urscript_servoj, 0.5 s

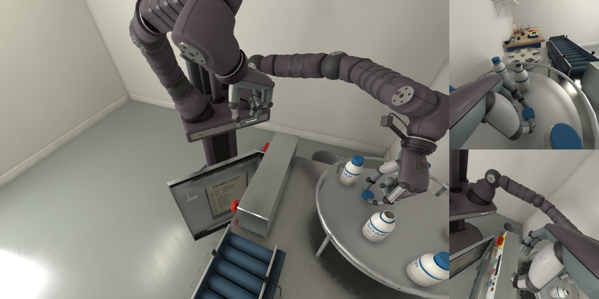R joints -9 34 23 56 7 98 -83, 571 -61 1270, 0 0 -100, -42 91 0, 44, tips 15 12 140, 24 71 141, 6 71 141, -9 32 70, -22 31 63. L joints 34 67 76 58 -55 63 -2, 774 212 1062, -18 -39 -91, -91 42 0, 11, tips 15 -22 139, 15 -61 141, 7 -35 71, -9 -34 62, -22 -34 56. Torso joints 588. Camera 968 -219 1574, -70 16 -69, 31 95 -10
servoj([-0.1528, 0.5967, 0.4029, 0.9781, 0.1174, 1.7150, -1.4452]) # right
rq_move(156) # right
set_thumb([0.015, 0.012, 0.140]) # right
set_index([0.024, 0.071, 0.141]) # right
set_middle([0.006, 0.071, 0.141]) # right
set_ring([-0.009, 0.032, 0.070]) # right
set_little([-0.022, 0.031, 0.063]) # right
servoj([0.5902, 1.1626, 1.3197, 1.0043, -0.9665, 1.0916, -0.0289]) # left
rq_move(230) # left
set_thumb([0.015, -0.022, 0.139]) # left
set_index([0.015, -0.061, 0.141]) # left
set_middle([0.007, -0.035, 0.071]) # left
set_ring([-0.009, -0.034, 0.062]) # left
set_little([-0.022, -0.034, 0.056]) # left
set_torso([0.588])

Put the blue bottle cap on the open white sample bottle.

set_middle([0.006, 0.072, 0.141]) # right
servoj([0.6228, 0.8713, 1.1317, 1.3352, -1.1053, 0.8008, 0.6833]) # left
rq_move(255) # left
set_thumb([0.015, -0.026, 0.138]) # left
set_index([0.015, -0.056, 0.140]) # left
set_little([-0.022, -0.034, 0.057]) # left
